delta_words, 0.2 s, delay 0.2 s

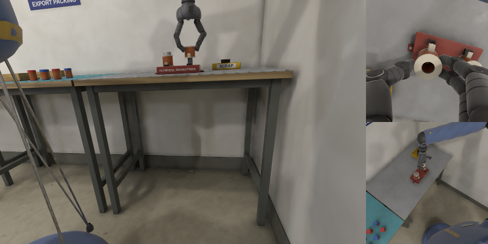R 37 -71 913, 0 100 0, -100 0 -4, 43, tips 0 -33 176, 15 33 178, -15 32 177. Base. Camera 845, -2 31 95, 100 5 0

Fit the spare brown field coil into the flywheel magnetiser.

R right 1 down 30 tipaway 0 close 15t500521494i500483496m500486497 B500500500
